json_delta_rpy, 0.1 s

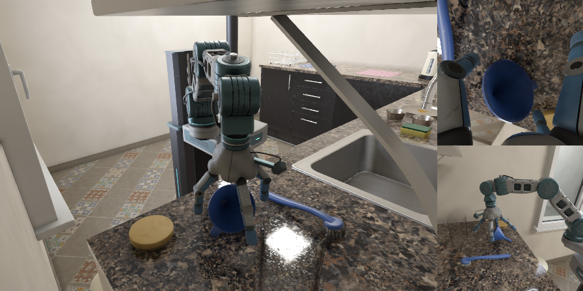R 526 -366 71, -14 6 -99, -40 -92 0, 141, tips 0 -81 159, 122 0 140, 0 79 159, -121 0 140. Camera 927 -721 450, -71 57 -40, 63 77 -3

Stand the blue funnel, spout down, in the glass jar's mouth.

{"arm": {"position": {"x": -0.2, "y": 0.4, "z": -1.2}, "grip": 0.87, "thumb": {"thumb_x": 0.0, "thumb_y": 2.7, "thumb_z": 0.0}}}
